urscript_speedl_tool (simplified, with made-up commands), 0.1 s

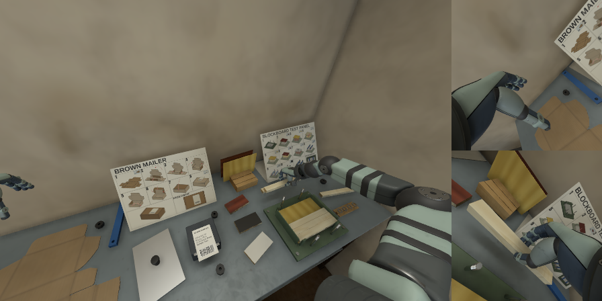R 296 589 512, -1 100 0, -37 -1 93, 19, tips 13 23 104, 21 54 106, 6 55 105, -8 35 47. L -574 359 248, 0 100 0, 38 0 -93, 81, tips 13 10 103, 18 -89 104, 3 -89 105, -11 -90 102. Base. Head -22 37. Camera 717, 0 60 80, 100 0 0

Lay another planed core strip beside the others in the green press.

right: speedl(in_tool([-0.034, -0.155, -0.084, 0.00, 0.00, 0.00]), a=5)
right: rq_move(240)
right: set_thumb([0.000, 0.000, 0.000])
right: set_index([0.000, 0.000, 0.000])
right: set_middle([0.000, 0.000, 0.000])
right: set_ring([0.000, 0.000, 0.000])
left: speedl(in_tool([0.000, 0.000, 0.000, 0.00, 0.00, 0.00]), a=5)
left: rq_move(0)
left: set_thumb([0.000, 0.000, 0.000])
left: set_index([0.000, 0.000, 0.000])
left: set_middle([0.000, 0.000, 0.000])
left: set_ring([0.000, 0.000, 0.000])
set_base([0.000, 0.000, 0.00])
set_head([0.00, 0.00])
